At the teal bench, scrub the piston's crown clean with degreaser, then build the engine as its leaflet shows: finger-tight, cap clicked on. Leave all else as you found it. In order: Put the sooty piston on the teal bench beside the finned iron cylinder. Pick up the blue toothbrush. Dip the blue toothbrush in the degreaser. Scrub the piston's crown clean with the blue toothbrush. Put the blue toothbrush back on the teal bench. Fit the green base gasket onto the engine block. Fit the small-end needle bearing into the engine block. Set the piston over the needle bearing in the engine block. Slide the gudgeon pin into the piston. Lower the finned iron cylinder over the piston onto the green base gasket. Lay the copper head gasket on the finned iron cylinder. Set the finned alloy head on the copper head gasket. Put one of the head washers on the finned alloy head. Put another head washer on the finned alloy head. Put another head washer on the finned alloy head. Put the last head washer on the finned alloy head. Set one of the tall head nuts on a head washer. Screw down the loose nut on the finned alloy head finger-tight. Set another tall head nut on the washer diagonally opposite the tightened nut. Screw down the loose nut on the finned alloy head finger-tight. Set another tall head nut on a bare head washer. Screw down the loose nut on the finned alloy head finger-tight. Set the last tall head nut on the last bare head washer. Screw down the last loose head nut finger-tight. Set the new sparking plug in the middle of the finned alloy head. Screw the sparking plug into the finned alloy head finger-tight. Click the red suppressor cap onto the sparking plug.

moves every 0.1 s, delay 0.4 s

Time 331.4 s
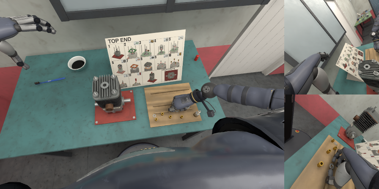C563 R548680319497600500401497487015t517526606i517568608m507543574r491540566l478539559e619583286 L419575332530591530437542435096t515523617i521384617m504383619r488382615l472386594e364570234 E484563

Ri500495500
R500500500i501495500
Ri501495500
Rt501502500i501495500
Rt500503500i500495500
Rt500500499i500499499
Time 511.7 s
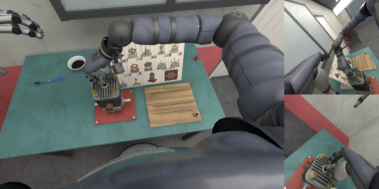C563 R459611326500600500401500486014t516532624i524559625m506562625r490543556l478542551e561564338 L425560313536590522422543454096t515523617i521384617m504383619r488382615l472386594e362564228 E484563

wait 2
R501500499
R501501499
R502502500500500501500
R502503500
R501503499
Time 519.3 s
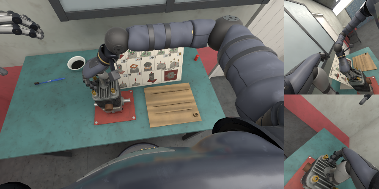C563 R455615323500600500401500486033t513520625i524568625m506568625r490541566l479539560e558566337 L425561313536591522422542454096t515523617i521384617m504383619r488382615l472386594e362564228 E484563

R503500515t498498500
R498501519m499492498
R500502520m499490498
R505501519m499491497e504494501
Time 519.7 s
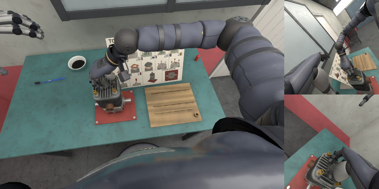C563 R463615324499600500401499486029t517527624i523568625m507574627r490541566l479539560e565566337 L425561313537590522422543454096t515523617i521384617m504383619r488382615l472386594e363564228 E484563

R498500512i499493499m500497499e495496502
R479500501i499490499m500501500e476501503
R473500491i499491499m500503501e473501503
R486500486i500498500
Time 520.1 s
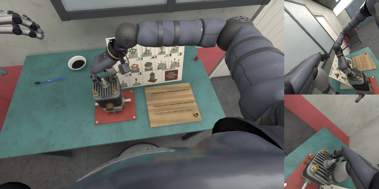C563 R463615330500600500401500486030t515526624i525575626m506568625r490540566l479539560e566566337 L425561313537590522422543454096t515523617i521384617m504383619r488382615l472386594e363564228 E484563

R499500485i500501500
R503500482i500502500
R501500481t506505500
R496499482t507507500
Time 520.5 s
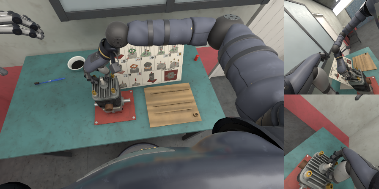C563 R455616329500600500401500486028t514524624i523566625m506568625r490540566l479539560e558566338 L425561313536590522422543454096t515523617i521384617m504383619r488382615l472386594e362564228 E484563

R503499490t506509499
R522500501t503507499
R528501508t499500500
R517501512
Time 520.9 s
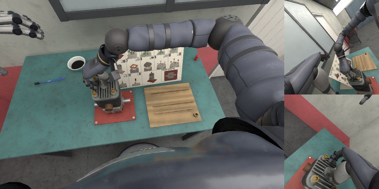C563 R455616323500600500401500486033t514520625i523568625m506568625r490540566l479539560e558566337 L425561313536591522422542454096t515523617i521384617m504383619r488382615l472386594e362564228 E484563

R503500516
R498501520m499492498
R500501520t499499500m499490498
R505501518m500492498
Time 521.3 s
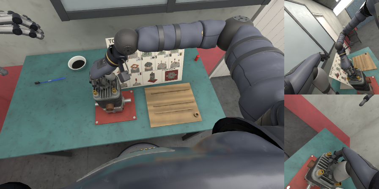C563 R463616323499600500401499486028t517527624i523568625m507573626r490540566l479539560e565566337 L425561313537590522422543454096t515523617i521384617m504383619r488382615l472386594e363564228 E484563

R508501514m500498500
Ri499490499m500502500
Ri499488499
Ri499488498
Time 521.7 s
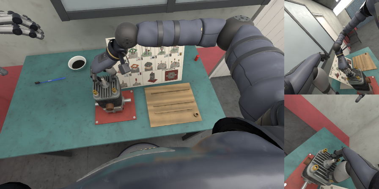C563 R462616330500600500401500486030t515526624i525575626m506567625r490540566l479539560e566566337 L425561313537590522422543454096t515523617i521384617m504383619r488382615l472386594e363564228 E484563

Ri499489498
Ri500491498
R491500496
R474500491e472498505
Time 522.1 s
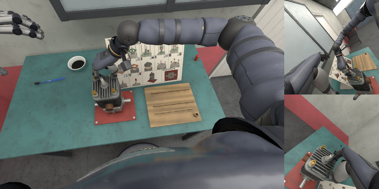C563 R463616333499600500401499487029t515525624i523572626m506568625r490540566l479539560e567566336 L425561313536590522422543454096t515523617i521384617m504383619r488382615l472386594e363564228 E484563

R473499486
R486499484i501502501m500505502
R498500485i501506501
R502500483t503502500i501506501
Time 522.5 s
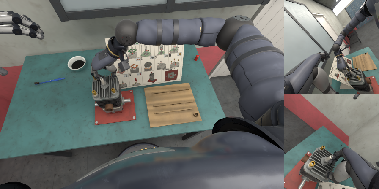C563 R460616332500600500401500487024t515525624i522561624m506568625r490540566l479539560e565566337 L425561313536591522422543454096t515523617i521384617m504383619r488382615l472386594e362564228 E484563

R501500481t507504500i500505501
R496500482t509507500
R505500490t507509499
R524500502t502506499
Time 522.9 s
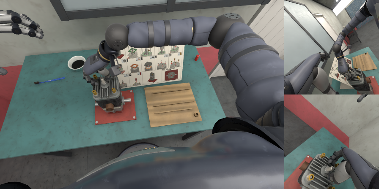C563 R456615327500600501401500487031t509521624i524565625m506569625r490540566l479539560e559565338 L425561313537590522422543454096t515523617i521384617m504383619r488382615l472386594e363564228 E484563

R527501509t499500500
R514501512t497498500
R502500516
R499501520m499491498
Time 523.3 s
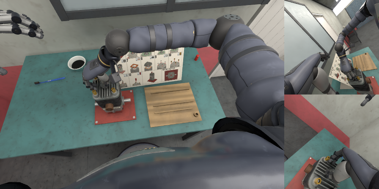C563 R458615322500600501401500486027t518527624i523568626m506569625r490540566l479539560e560566338 L425561313537590522422543454096t515523617i521384617m504383619r488382615l472386594e363564228 E484563

R501501520m499490498
R505501518m500492498
R496500510i498492499m500499500
R477500500i498489498m500502500e475497504
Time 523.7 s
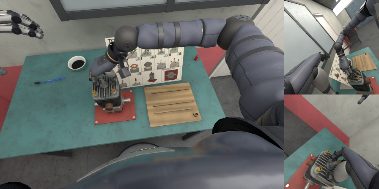C563 R462615327499600500401499486032t515526624i524570626m507575627r490540566l479539560e565566337 L425560313536590522422543454096t515523617i521384617m504383619r488382615l472386594e362564229 E484563

R474500491i499490498
R487500487i500499499m500504501
R500500485i501502501
R503500482i501503501
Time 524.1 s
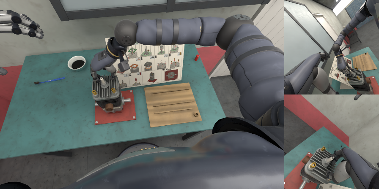C563 R460616331500600500401500486028t515526624i524570626m506566625r490540566l479539560e564566337 L425560313536590522422543454096t515523617i521384617m504383619r488382615l472386594e362564228 E484563

R500500481t506505500
R496500482t508507500
R505499491t506509500
R524500502t503507499
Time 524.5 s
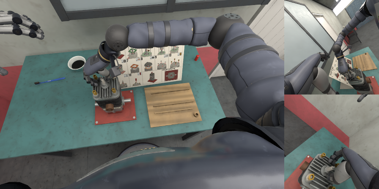C563 R456616326500600501401500486032t510521624i524567625m506569625r490540566l479539560e559565337 L425561313537590522422543454096t515523617i521384617m504383619r488382615l472386594e363564228 E484563

R527500508t499500500i500501500
R514500512t498498500
R502500516m500497499
R498501520m499492498
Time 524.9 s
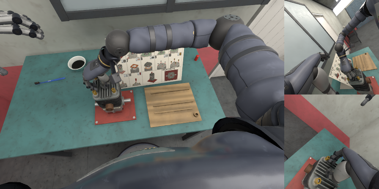C563 R458616322500600501401500486026t517527624i524568625m506569625r490540566l479539560e560566338 L425561313537590522422543454096t515523617i521384617m504383619r488382615l472386594e363564228 E484563

R500501520t499499500m499490498
R505501518m500492498
R496500510i499493499m500498500e494496502
R478500500i499490498m500502500e475498504
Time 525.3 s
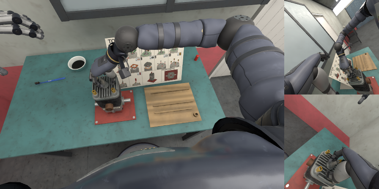C563 R462616327499600500401499486031t516526624i524570626m507575627r490540566l479539560e565566337 L425561313536590522422543454096t515523617i521384617m504383619r488382615l472386594e362564228 E484563

R474500491i499491498e474499504
R487500487i500499500
R499500485i500502501
R503500482
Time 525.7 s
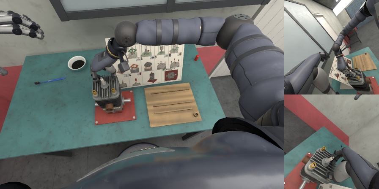C563 R460616331500600500401500486028t515525624i524570626m506566625r490540566l479539560e564565337 L425561313536590522422543454096t515523617i521384617m504383619r488382615l472386594e362564228 E484563

R501500481t506505499
R496500482t508508500
R505500490t506509499
R524500502
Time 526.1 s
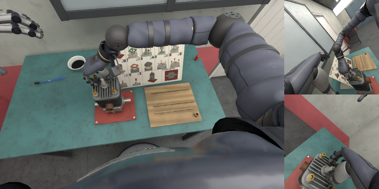C563 R456616326500600501401500486032t510520625i524568625m506568625r490540566l479539560e559564338 L425560313536590522422543454096t515523617i521384617m504383619r488382615l472386594e363564228 E484563

R527500509t499500500
R515501512
R502500516t498498501m500497500
R499501520t499498500m499492499
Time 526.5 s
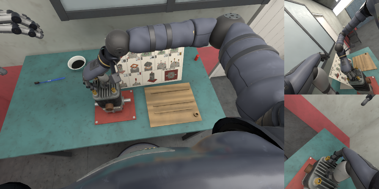C563 R458616322500600501401500486026t517527624i523568625m506568625r490540566l479539560e560565338 L425560313537590522422543454096t515523617i521384617m504383619r488382615l472386594e363564228 E484563

R501501520t499499500m499490498
R505501518m499492498
R496501510i498493499m500499500
R478501500i498490498m500502500e475497504
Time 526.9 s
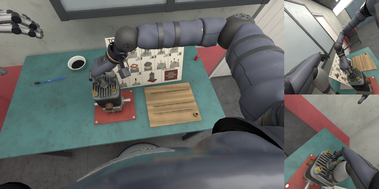C563 R462616327499600500401499486031t516526625i524570626m507574627r490540566l479539560e565565338 L425560313536590522422543454096t515523617i521384617m504383619r488382615l472386594e362564229 E484563

R475500490i499491498e474499503
R487499487i500499500e489500501
R499501485i501502501m500503501
R502500482
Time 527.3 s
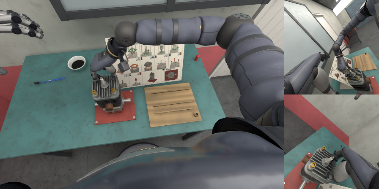C563 R460616331500600500401500486028t515525624i524570626m506566625r490540566l479539560e564565337 L425560313536590522422543454096t515523617i521384617m504383619r488382615l472386594e362564228 E484563

R500500481t506505499
R496499483t507508499
R505499491t507510499
R524500502t502505500
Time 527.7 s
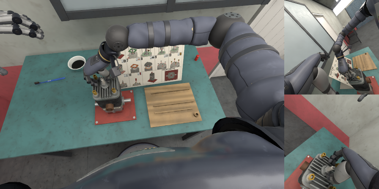C563 R456616326500600501401500486032t510520625i524567625m506568625r490540566l479539560e559565338 L425561313537590522422543454096t515523617i521384617m504383619r488382615l472386594e363564228 E484563

R527501508t499500500
R514501512t498498500
R502500516t498498500m500497499
R499501519m500492498
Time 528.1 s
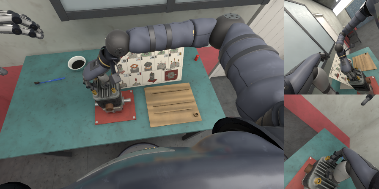C563 R458616322500600501401500486026t517527624i524568626m506569625r490540566l479539560e560565338 L425561313537590522422543454096t515523617i521384617m504383619r488382615l472386594e363564228 E484563

R501501520m499490498
R505500520m499490497
R496500514i497495499m500493498e494496502
R477501501i497490498m500501500e475498504
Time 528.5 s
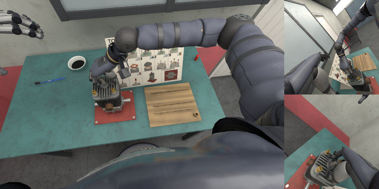C563 R462616327499600500401499486031t515526624i524569626m507575627r490540566l479539560e565565337 L425560313536590522422543454096t515523617i521384617m504383619r488382615l472386594e362564228 E484563

R475500492i497490498m500503501e474500503
R488500487i499498499m500507502e489500501
R499501485i501501500
R502500482
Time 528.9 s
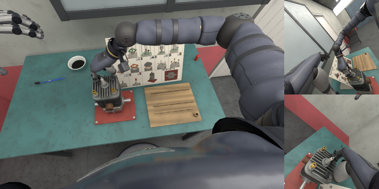C563 R460616331500600500401500486027t515526624i524572626m506565624r490540566l479539560e564564337 L425561313536590522422543454096t515523617i521384617m504383619r488382615l472386594e362564228 E484563

R501500481t507503501
R497500480t512504501i500501501
R495500482t517505501
Rt521508500
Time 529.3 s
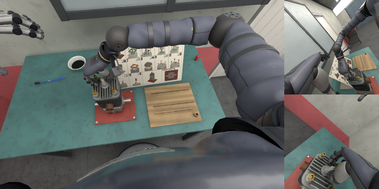C563 R456616327500600501401500486030t507523624i523567625m506568625r490540566l479539560e559564338 L425561313537590522422543454096t515523617i521384617m504383619r488382615l472386594e363564228 E484563

Rt525512500
Rt528516499
Rt530518499
R502499488t532519498
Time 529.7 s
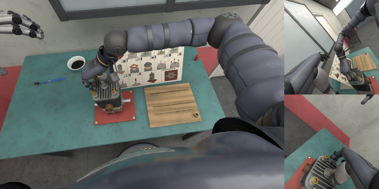C563 R455617323500600502401500486037t499516623i524568626m506569625r490540566l479539560e557565337 L425561312536591522422542454096t515523617i521384617m504383619r488382615l472386594e362564227 E484563

R506499488t529522496
R510499504t498503499
R510500515t488493502i501499499
R508500517t486490503i501498499
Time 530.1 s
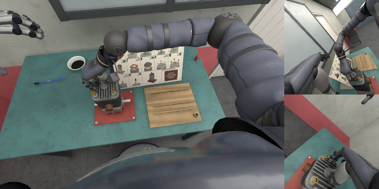C563 R455617321500600500401500486033t519521625i524568626m506569625r490540566l479539560e557565337 L425561312536591522422542454096t515523617i521384617m504383619r488382615l472386594e362564227 E484563

R504500509t490494502
hold
Ri500501500
hold
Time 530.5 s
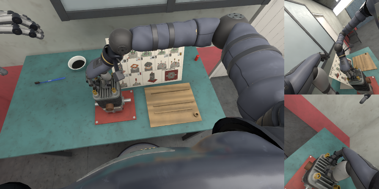C563 R459617325500600500401500486024t522530623i524568625m506569625r490540566l479539560e561565338 L425561313536590522422543454096t515523617i521384617m504383619r488382615l472386594e362564228 E484563

R500499500500496500500
R500498500500490500500
R500498500500485500500
R499499500500483499500
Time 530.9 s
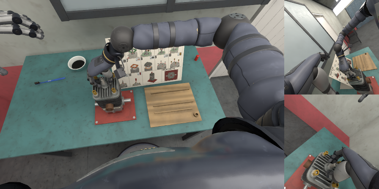C563 R459617327500600500401500486028t515525625i524568625m506569625r490540566l479539560e562565338 L425561313536590522422543454096t515523617i521384617m504383619r488382615l472386594e363564228 E484563

R499499500499487500500
R499499500499494500500
hold
hold
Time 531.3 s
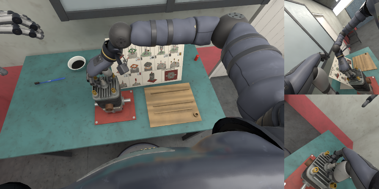C563 R459616327500600500404500471028t515525625i524569625m506569625r490540566l479539560e561565338 L425561313536590522422543454096t515523617i521384617m504383619r488382615l472386594e362564228 E484563

Rt500502499
Rt500506499i500496500m500496500
hold
Rt500499500i500496500m500496500
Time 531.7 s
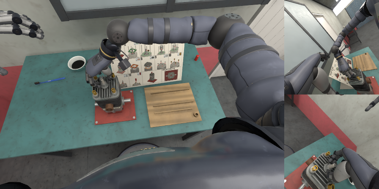C563 R459616327500600499407500462028t515525625i524569625m506569625r490540566l479539560e559565338 L425561313536590522422543454096t515523617i521384617m504383619r488382615l472386594e362564228 E484563

Ri500496500m500496500
Ri500496500m500496500
Ri500496500m500496500
Ri500496500m500495500
Ri500496500m500495500
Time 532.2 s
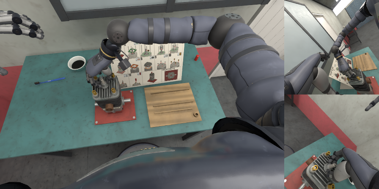C563 R459616327500600500407500463022t515528624i524565625m506565625r490540566l479539560e559565338 L425561313536590522422543454096t515523617i521384617m504383619r488382615l472386594e362564228 E484563

Ri500495500m501500500
Rt500508499i499497499m500497498
Rt502520495i498492497m499492496r500500497l500500498
Rt502523493i498491496m499490495l501500497
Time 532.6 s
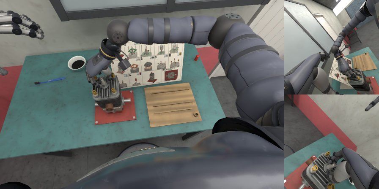C563 R459616327500600500407500463019t515526624i524560625m506560625r490540566l479539560e559565338 L425561313536590522422543454096t515523617i521384617m504383619r488382615l472386594e363564228 E484563

Ri498490496r500500497
Rt502521493i498488495m500488495r500500497l501501497
R500499500500505500500r500500497
R500499500500514500500i498488496r500500497l500500498e506493501
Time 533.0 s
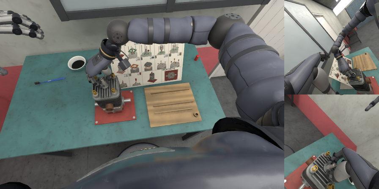C563 R459616327500600500407500463015t515529624i524558625m506558625r490540565l478539558e559565338 L425561313536590522422543454096t515523617i521384617m504383619r488382615l472386594e362564228 E484563

R501499500500519500500i497489496r500500497l500500498
R501499500501521500500
R500500500501521500500t504523492m498487494r500501497l500501498
R500500501500522500500t505525491i497488495m498485492l500501498
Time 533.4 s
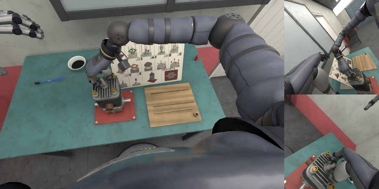C563 R459616327500600499405500468014t515529624i524558625m507558625r490540561l479540555e559565338 L425561313536590522422543454096t515523617i521384617m504383619r488382615l472386594e363564228 E484563

R501499502500522500500t507528489i498488495m498483491
R501499502500522500500t509529489i498488495m498482491r500501499l500501499
R501499502500522500500m498481490
R501499502500522500500t511529489i497490496r499502499
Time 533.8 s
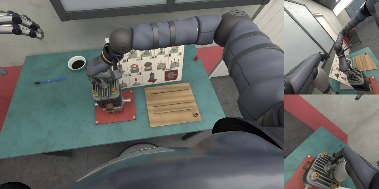C563 R458616326500600500400500498013t511529624i523556625m507559626r490541558l479540552e562563338 L425561313536590522422543454096t515523617i521384617m504383619r488382615l472386594e362564228 E484563

R500499502501516500500i496488495m504486493
R499499502t512526489i495486494
R499499501500502500500i496487494
hold
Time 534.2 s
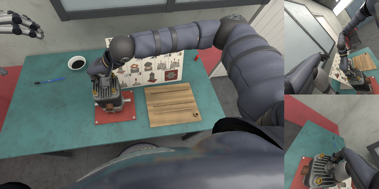C563 R459616326500600499404500529008t510532623i525555625m501555624r490542556l478541551e561566337 L425561313536590522422543454096t515523617i521384617m504383619r488382615l472386594e362564228 E484563

R500500500500500500500i495480491m498486492
hold
hold
Rt509528489m500489494
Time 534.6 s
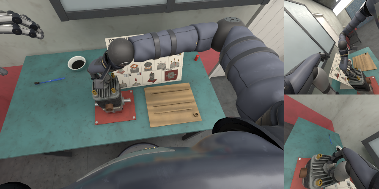C563 R459616327500600500408500539011t513531624i525559626m507556625r490543556l478542551e560567337 L425561313536590522422543454096t515523617i521384617m504383619r488382615l472386594e362564228 E484563

hold
Rt508524491i497483493m500491495
Rt503510497i499493497m500496498
Rt499500500i500501500m499500500
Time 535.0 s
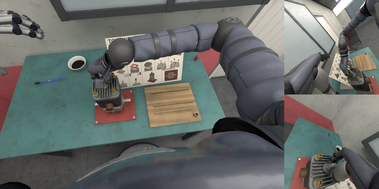C563 R459616328500600501408500539010t513531623i523559626m505554624r490543556l478542551e560567337 L425561313536590522422543454096t515523617i521384617m504383619r488382615l472386594e362564228 E484563

Rt500498500i500502500m499502500
Rt500497500i500503500m499503500
Rt500497500i500503500m500504500
Rt501491500i500510500m500514501r500500503l500499501
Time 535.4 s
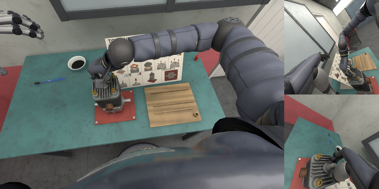C563 R459616327500600501408500539012t514530624i523560626m505554624r490543556l478542551e560567337 L425561313536590522422543454096t515523617i521384617m504383619r488382615l472386594e362564228 E484563

Rt501494501i500508500m501513501r500499504l501498505
Rr500498507l500499504
Rt501500500m501503500l500499503
Rt501501500m501501500r500501503l500500502
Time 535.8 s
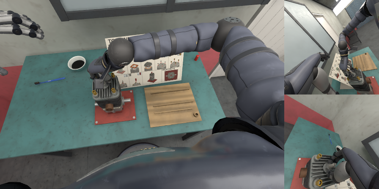C563 R459616327500600500408500539020t513527624i523564626m505559624r490543556l478541551e560567337 L425561313536590522422543454096t515523617i521384617m504383619r488382615l472386594e362564228 E484563

Rm501501500r500500502
Rr500500502l501500502
Rr500499502
Rl501500502
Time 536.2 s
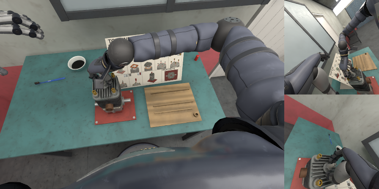C563 R459616327500600500408500539034t514522624i523571626m506570625r490541563l478539556e560567337 L425561313536590522422543454096t515523617i521384617m504383619r488382615l472386594e362564228 E484563

Rt500501500i500499500
R500496499
R499491497
R499483497m500499500
R500475499
R506471502499501500500
R514471503499502500500
